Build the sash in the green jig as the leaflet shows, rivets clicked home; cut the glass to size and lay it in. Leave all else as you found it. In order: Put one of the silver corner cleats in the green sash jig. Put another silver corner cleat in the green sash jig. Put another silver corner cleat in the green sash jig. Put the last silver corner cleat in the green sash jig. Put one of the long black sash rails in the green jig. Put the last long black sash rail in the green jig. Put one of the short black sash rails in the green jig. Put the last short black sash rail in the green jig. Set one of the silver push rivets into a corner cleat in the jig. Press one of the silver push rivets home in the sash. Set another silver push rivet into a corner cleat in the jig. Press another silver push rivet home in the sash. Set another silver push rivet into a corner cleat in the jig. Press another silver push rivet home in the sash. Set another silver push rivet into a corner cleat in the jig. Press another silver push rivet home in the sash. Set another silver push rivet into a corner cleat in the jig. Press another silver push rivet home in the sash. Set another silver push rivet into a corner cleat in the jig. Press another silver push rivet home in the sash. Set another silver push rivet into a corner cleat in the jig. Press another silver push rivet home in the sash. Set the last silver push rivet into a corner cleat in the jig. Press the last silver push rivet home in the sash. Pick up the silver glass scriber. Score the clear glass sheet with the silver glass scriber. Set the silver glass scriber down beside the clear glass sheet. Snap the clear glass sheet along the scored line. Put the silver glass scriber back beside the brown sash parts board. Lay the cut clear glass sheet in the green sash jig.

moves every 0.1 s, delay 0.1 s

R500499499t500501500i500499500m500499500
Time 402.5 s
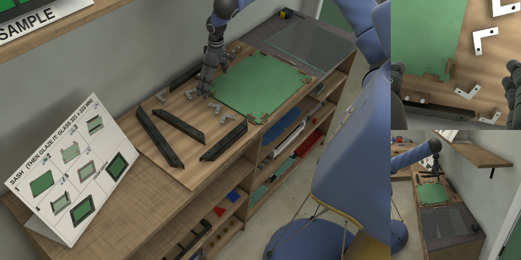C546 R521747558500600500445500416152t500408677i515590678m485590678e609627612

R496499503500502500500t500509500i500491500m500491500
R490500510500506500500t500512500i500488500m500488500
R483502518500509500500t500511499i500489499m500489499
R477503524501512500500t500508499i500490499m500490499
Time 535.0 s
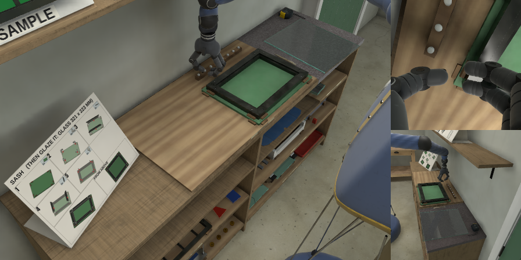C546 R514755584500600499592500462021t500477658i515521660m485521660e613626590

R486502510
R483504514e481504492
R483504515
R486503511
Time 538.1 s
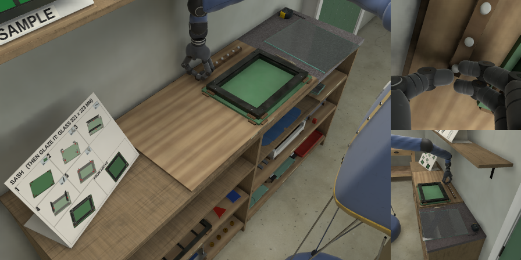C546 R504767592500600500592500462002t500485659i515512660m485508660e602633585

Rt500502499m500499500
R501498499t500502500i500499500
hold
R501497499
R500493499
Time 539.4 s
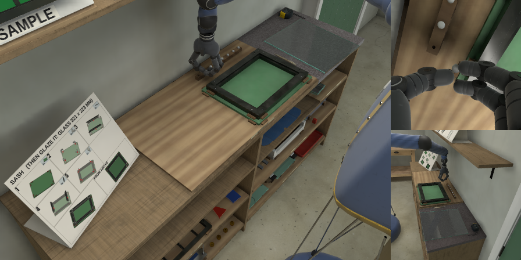C546 R516755579499600501592501462002t500486659i515513660m485507659e616625591

R514505483
R506506491
R502502496
R501499498
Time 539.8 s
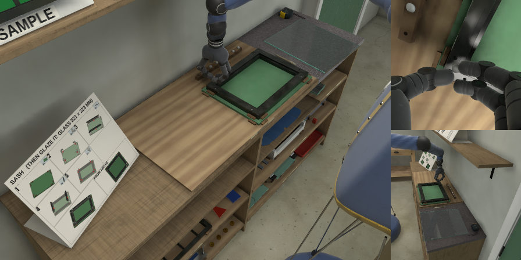C546 R522757573500600501592500462002t500486659i515513660m485507659e618627592

hold
hold
R501499503
R501500507
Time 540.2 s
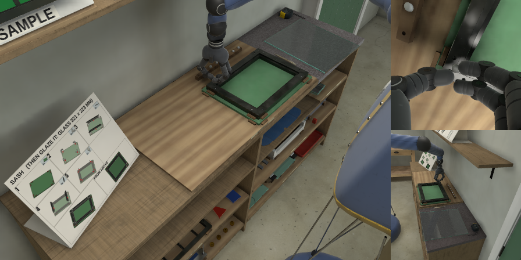C546 R522757573500600500592500462002t500486659i515513660m485507659e618627592

R501501505
R501501500
R501502498
R500502498
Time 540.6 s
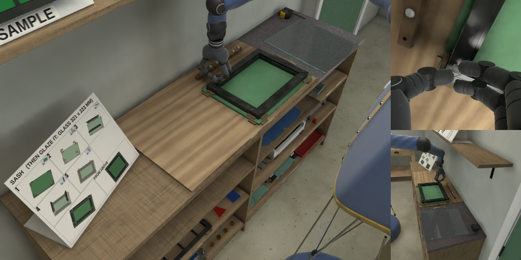C546 R522758575500600500592500462002t500486659i515513660m485507659e619627592

R500502499
R500502499
R501502499
R501502498
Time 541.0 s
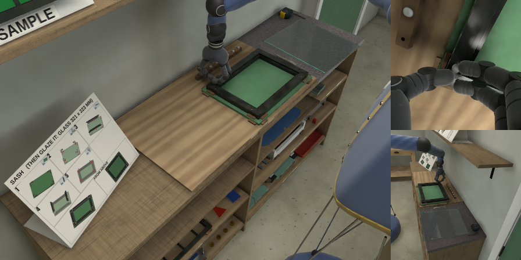C546 R522760575500600500592500462001t500486659i515512660m485507659e618628592

R500501498
R500501499
hold
hold
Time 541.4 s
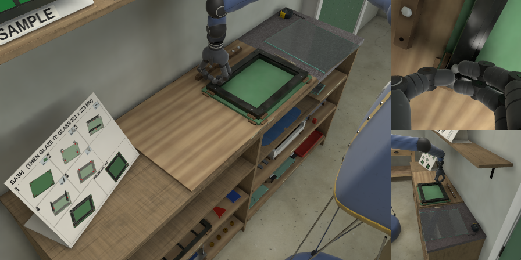C546 R522761575500600500592500462001t500486658i515512660m485507659e618629592

hold
R500500498t500501499i500498500m500499500
R500501498t500502499
R500502499
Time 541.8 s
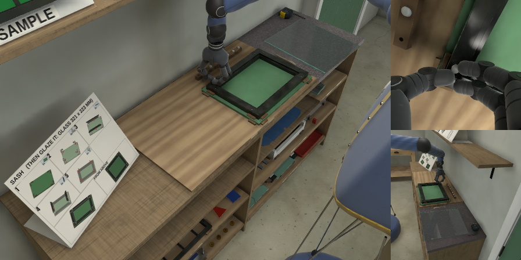C546 R522761575500600500592500462000t500487658i515511659m485507659e618629592

R501502499
R501502498t500501500
R500502498
hold
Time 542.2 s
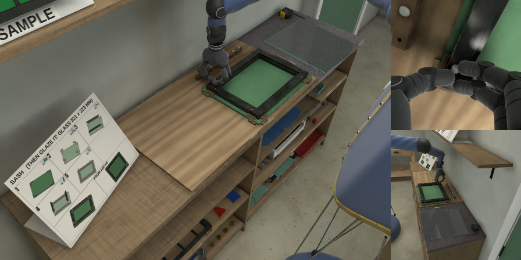C546 R522762575500600500592500462000t500487658i515512660m485507659e618629592

hold
hold
Ri500499500
R500499499t500499500i500501500m500501500
Rt500497500i500502500m500503500
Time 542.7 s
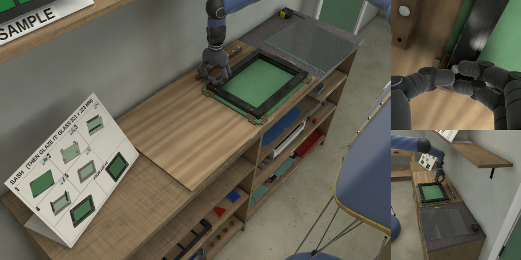C546 R522762575500600500592500462000t500487658i515512660m485507659e618630592

Rt500496500i500504500m500504500
Rt500495500i500505500m500505500
Rt500494500i500508500m500510500
Rt500496501i500504501m500509501
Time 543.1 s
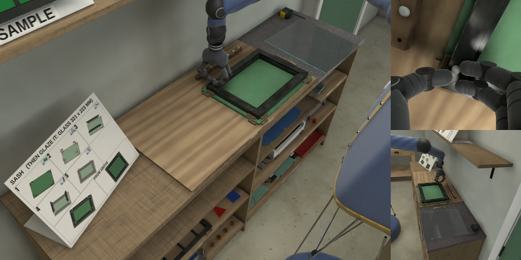C546 R522762575500600500592500462009t500482658i515516660m485511659e618630592

R501498498
hold
hold
R500497499m500501500
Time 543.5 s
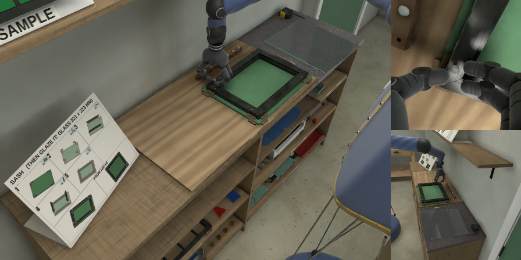C546 R522762575500600500592500462018t500479659i515519660m485519660e618630592

R500494499
R501490499
R503487498
R509490499
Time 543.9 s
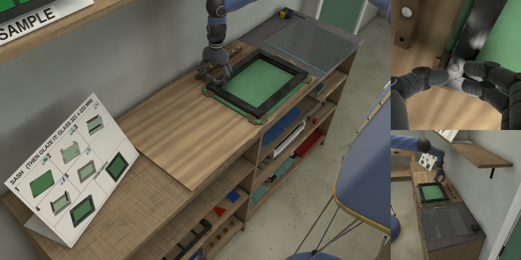C546 R522759575500600500592500462018t500479659i515519660m485520660e619628592

R515495499
R513499499
R507502499e503501501
R503505499e499501500
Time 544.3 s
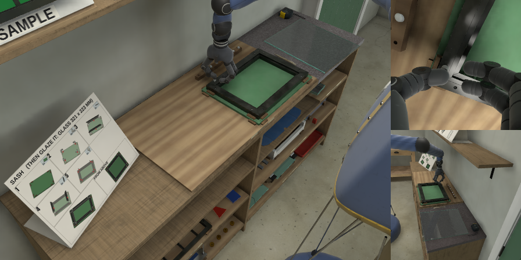C546 R527759575500600500592500462018t500479659i515519660m485520660e623627593

R501506498
R500505498
R501508499
R501510499t500498502
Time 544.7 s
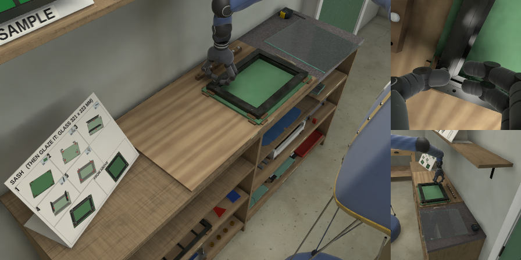C546 R527761575500600501592501462016t500481656i515519660m485520660e623628593

R502511499t500497503
Rt500497504
R502506498t500496505
Rt500495506
Rt500495507
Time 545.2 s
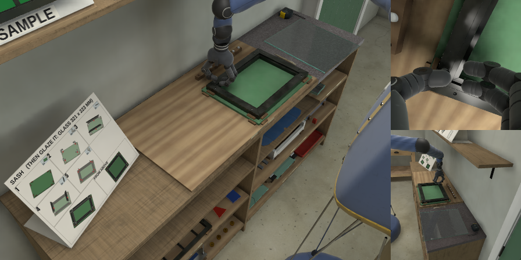C546 R527762576499600501592501462016t500481655i515519660m485520660e623629593

R502504498t500493507i500502499m500501500
R501496500t500492508i500502500
R498488505t500491507m500501500
R488489518t500492505m500501500
R478494531t500499499
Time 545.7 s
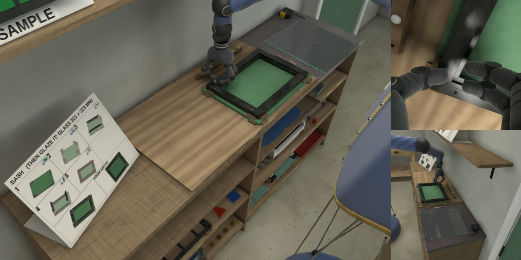C546 R527760577500600500592501462023t500475662i515521660m485520660e623628593

R474499537t500504497
R474502537t500505496e475503492
R479505532
R484507524
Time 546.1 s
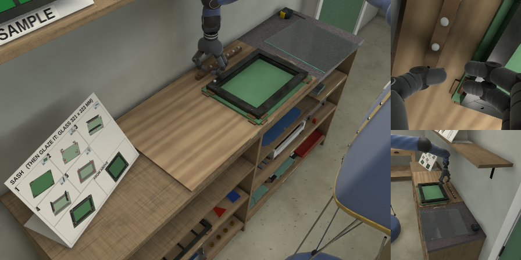C546 R516760592501600499592499462022t500476660i515521660m485521660e614628590

R492511512
R498512503
R500511499
R500507498
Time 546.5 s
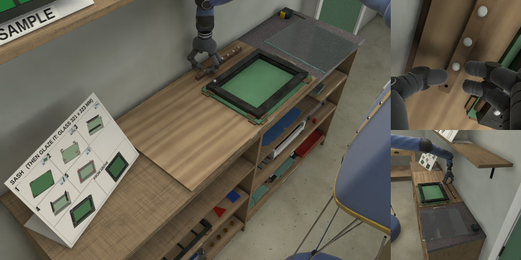C546 R512765600500600500592499462021t500477659i515521660m485521660e609632588

R500503498
hold
hold
hold
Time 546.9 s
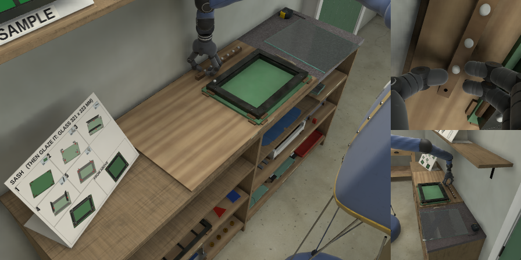C546 R512767600500600500592500462021t500478659i515521660m485521660e609633588

hold
hold
R500499497
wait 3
Rt500504500i500495500m500495500
hold
Rt500504500i500495500m500495500
Rt500503500i500495500m500495500
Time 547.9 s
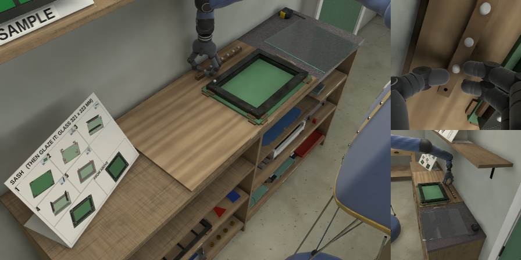C546 R511767599500600500592500462015t500480659i515518660m485518660e609633588

Rt500503500i500495500m500495500
Rt500504500i500495500m500495500
R500500498t500504500i500494500m500495500
Rt500504500m500495500
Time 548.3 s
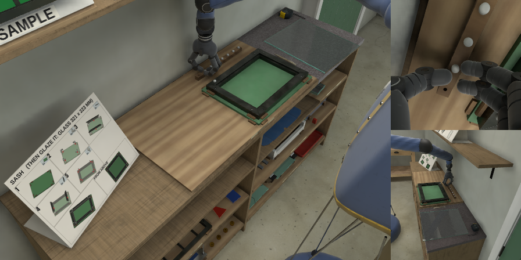C546 R512767599500600500592500461007t500484659i515515661m485511660e609633588

Rt500504500i500494500m500496500
Rt500499500
Ri500493499
hold
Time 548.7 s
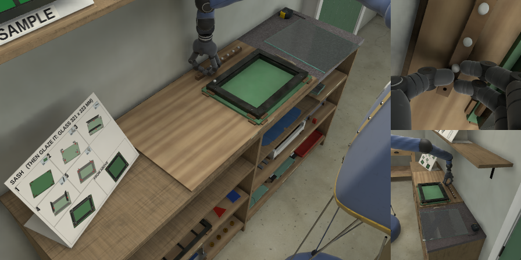C546 R512767599500600500592500461003t500485659i515514661m485507660e609633588

Ri500493499
hold
Ri500497499
Rt500502499m500499500
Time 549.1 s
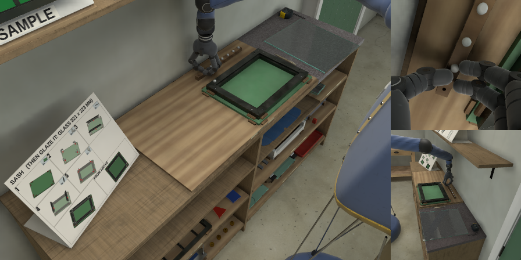C546 R512767599500600500592500461003t500484659i515513661m485507660e609633588

hold
R498499498i500497499m500499499
R499498498
R500497498
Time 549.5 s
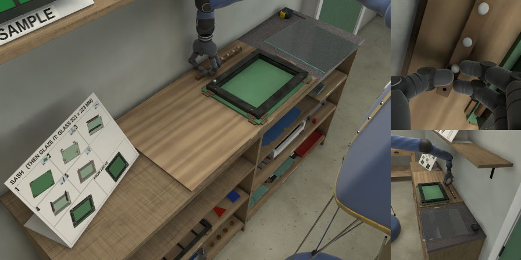C546 R511767599500600500592500461001t500486658i515512660m485506660e609633588

R501493499
R501487499
R501478495
R503471490
